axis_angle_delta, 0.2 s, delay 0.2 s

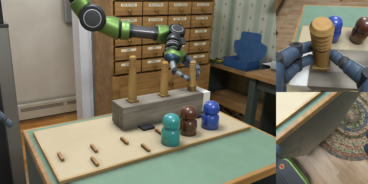R 515 -7 83, 39 43 -81, 80 -60 7, 126, tips 0 -75 146, 12 74 147, -12 74 147. L 486 663 146, 85 5 -52, 1 -100 -7, 19, tips 0 18 144, 12 -18 146, -12 -18 146. Base. Camera 1310 -27 433, -83 47 -32, 49 87 2

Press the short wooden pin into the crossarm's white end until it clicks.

right position: 0.0 0.0 0.0
left position: 0.0 0.1 -1.5; rotation: -0.34 0.92 0.21 0.2; gripper: 0.4; thumb: 0.0 -2.3 -1.0; index: 0.0 1.9 -0.8; middle: 0.0 1.7 -0.7
base: 0.0 0.0 0.0
